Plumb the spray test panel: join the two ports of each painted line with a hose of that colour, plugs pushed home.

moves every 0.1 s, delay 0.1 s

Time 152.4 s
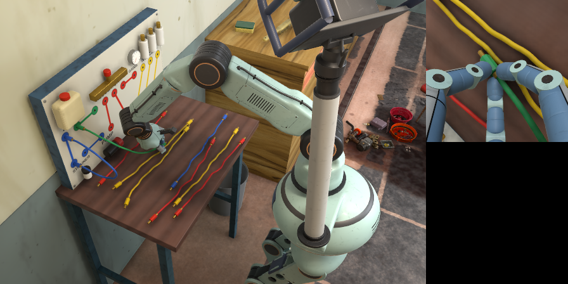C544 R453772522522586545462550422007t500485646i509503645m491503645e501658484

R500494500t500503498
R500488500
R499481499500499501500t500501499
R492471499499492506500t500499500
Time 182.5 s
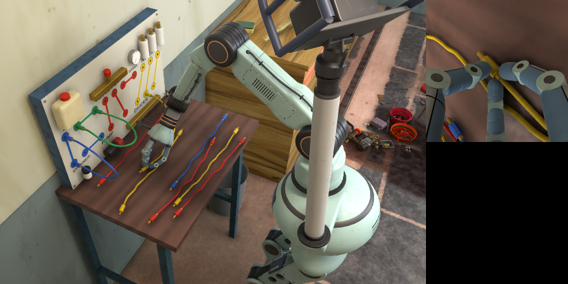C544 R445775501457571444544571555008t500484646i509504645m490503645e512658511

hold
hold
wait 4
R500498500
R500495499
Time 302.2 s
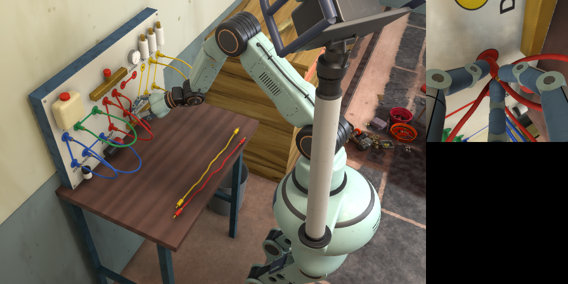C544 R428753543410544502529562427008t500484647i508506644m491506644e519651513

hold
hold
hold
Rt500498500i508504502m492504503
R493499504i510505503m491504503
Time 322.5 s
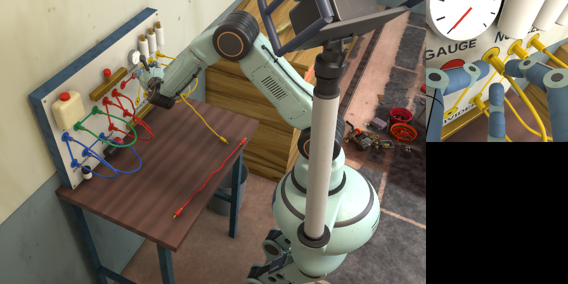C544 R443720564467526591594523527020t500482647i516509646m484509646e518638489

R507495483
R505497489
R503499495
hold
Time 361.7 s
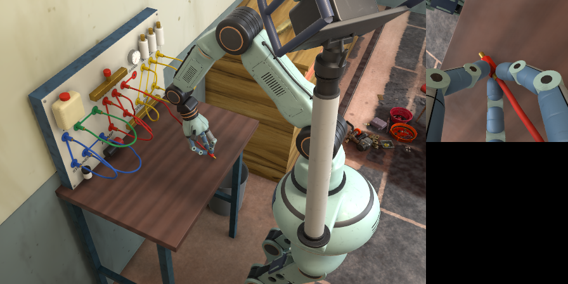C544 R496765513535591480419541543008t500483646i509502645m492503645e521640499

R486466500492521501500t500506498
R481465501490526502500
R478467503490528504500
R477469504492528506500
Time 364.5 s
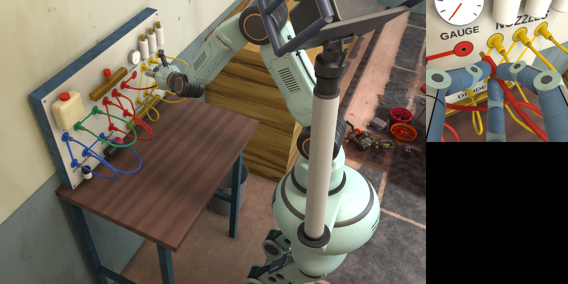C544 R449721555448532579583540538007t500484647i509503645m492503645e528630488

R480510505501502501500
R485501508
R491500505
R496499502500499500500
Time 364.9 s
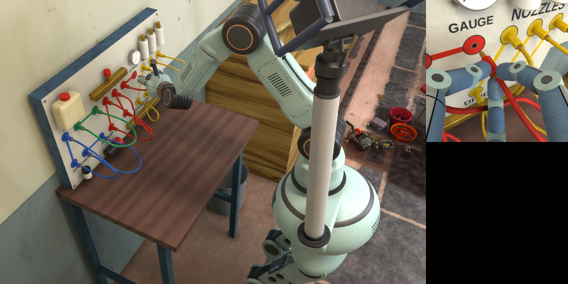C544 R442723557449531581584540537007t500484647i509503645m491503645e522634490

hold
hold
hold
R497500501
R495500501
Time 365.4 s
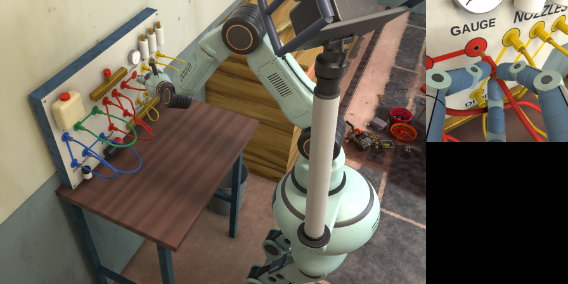C544 R442723558449531580583540538007t500484647i509503645m491503645e522634490

R494501501
R494500502
R494500503
R495501503
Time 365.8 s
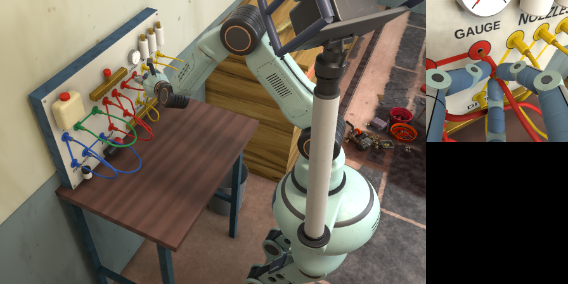C544 R439723558449531580583540538007t500484647i509503645m491503645e521635490

R496501502
R497500501
R497500501
hold
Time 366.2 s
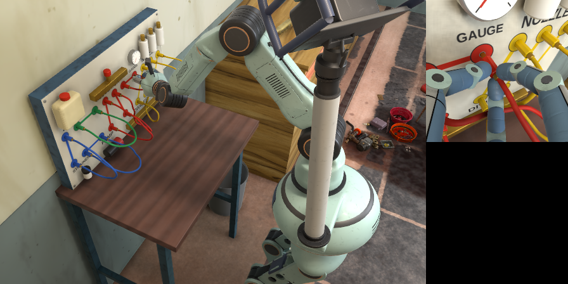C544 R438723559449531580584540538007t500485646i509503645m491503645e521636490

hold
R497500502t500500501
R495500503
R493500503
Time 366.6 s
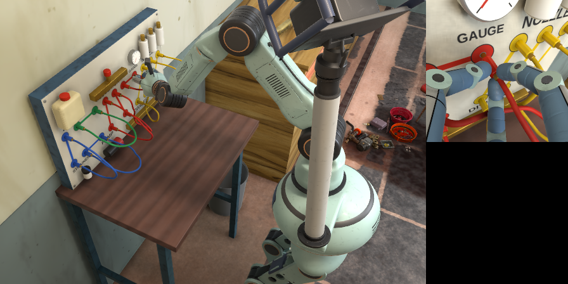C544 R438723559449531580584540538007t500484647i509503645m491504645e521636491

R491500503
R492500503t500501499
R491499505t500501498
R489500506
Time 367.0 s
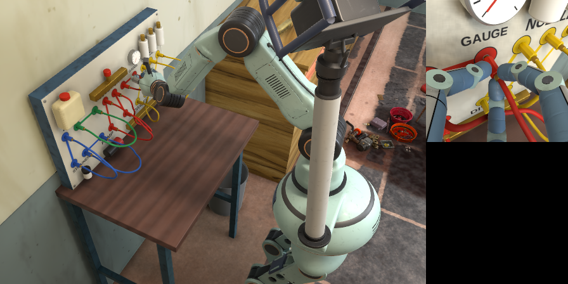C544 R437723559449531580584540538007t500485646i509505645m491505645e520637491

R489500506t500499501
R489500506
R491500504
R491500504
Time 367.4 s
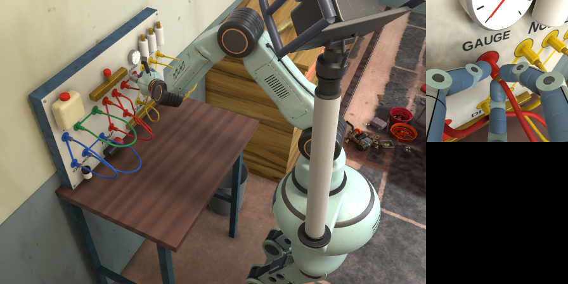C544 R435723560449531580584540537009t500484647i509506645m491507645e519637491

hold
hold
R492500504t500498500i508503502m492502502
R493500503t500498499i510503502m491503502
R495500503i510503502m490502502
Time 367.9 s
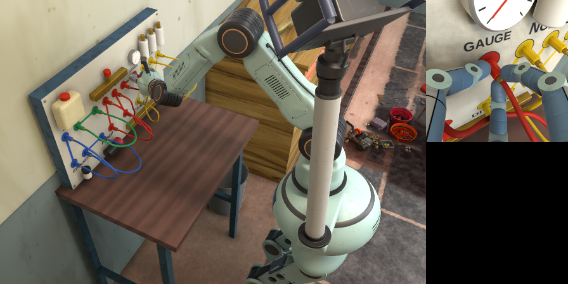C544 R434723560449531580584540538017t500483647i513509646m488510646e519637491

R500501502i507501501m492500501
R505500499i500499500
R506499496i497499499
R505499495m499499500
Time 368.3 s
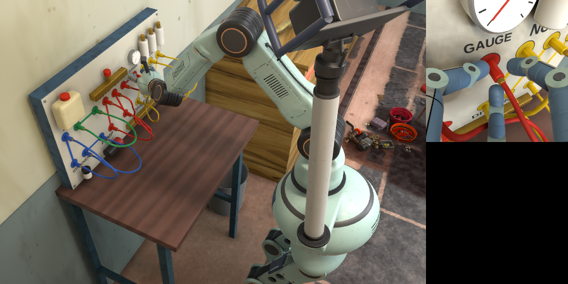C544 R436723559449531580583540538023t500482646i517509647m481510647e520637491

R504498494i498500500m500499501
R505497492m501499500
R506496489m502499500
R509495486m503499500
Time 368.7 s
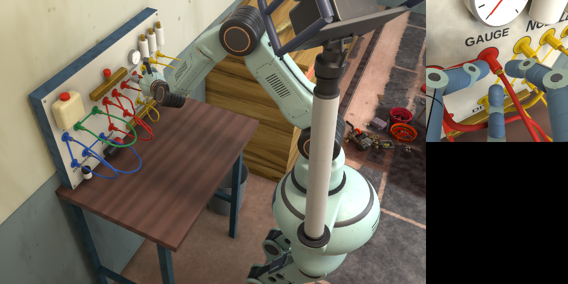C544 R438722556449531580583540538022t500482646i516509647m482510647e522635489

R512494483
R517489477m502499500
R523484471
R528476466
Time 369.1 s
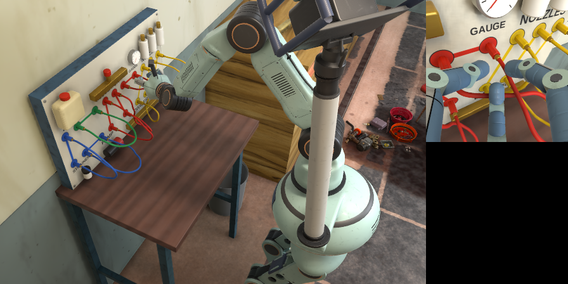C544 R447716545449531580583540538020t500482646i516509647m484509647e528628484

R531470464
R532468464
R531468465
R528471469
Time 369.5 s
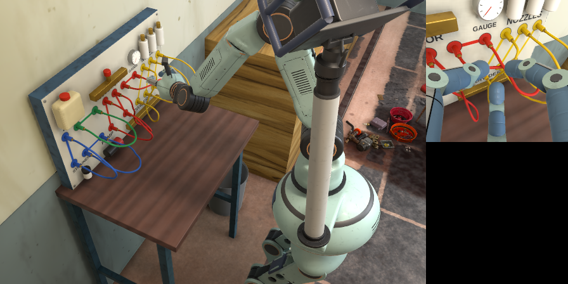C544 R459704531448531580583540538020t500482646i516509647m484509647e546617475

R524475474
R517482482
R510490490
R504497496
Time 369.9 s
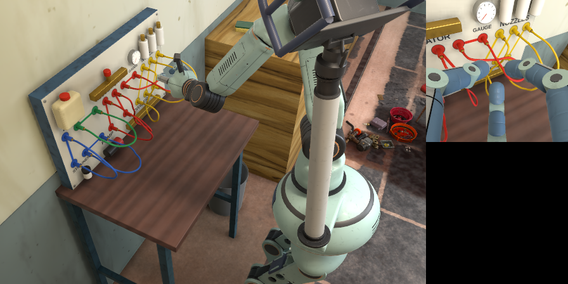C544 R467696523449531580583540538020t500482646i516509647m484509647e559613472

hold
hold
hold
hold
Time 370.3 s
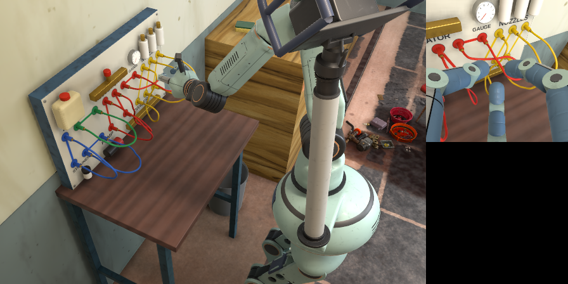C544 R468696523449531580583540538020t500482646i516509647m484509647e559613472

hold
hold
hold
hold
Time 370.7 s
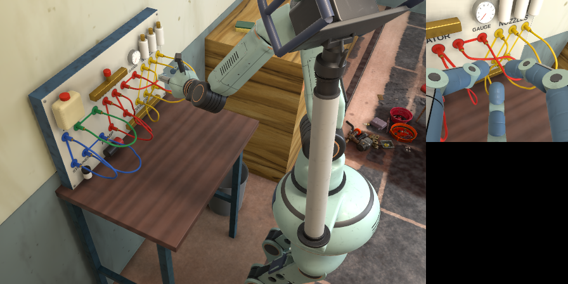C544 R468696523449531580583540538020t500482646i516509647m484509647e559613472

done
